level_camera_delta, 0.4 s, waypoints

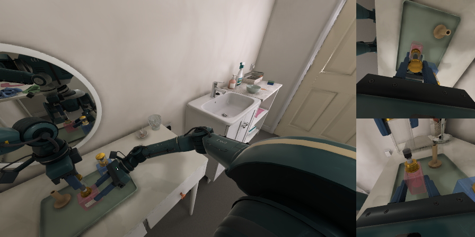R -320 505 244, -70 30 -64, -68 0 74, 44. L -339 395 226, 0 100 -1, -67 1 74, 34. Base. Camera 550, 0 55 84, 100 0 0

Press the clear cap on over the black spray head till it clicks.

R500500500500500500490 L501533501500500500467 B500500500
